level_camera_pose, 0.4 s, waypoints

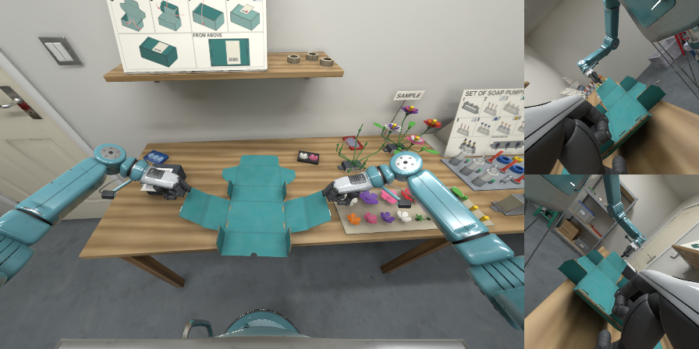R 221 486 315, -29 96 1, -96 -29 3, 7, tips 16 17 107, 19 35 72, 6 44 74. L -261 486 333, 29 96 -1, -96 29 4, 7, tips 16 -17 107, 20 -35 72, 6 -43 74. Base. Head 0 48. Camera 584, 0 74 67, 100 0 0
R555622329471596501404471503007t500500500i500500500m500500500 L435621333529596499404529504007t500500500i500500500m500500500 B500500500 E500500

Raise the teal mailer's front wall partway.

R543608327483598501402483504007i500499500 L447608330518598500402518504007 E500499
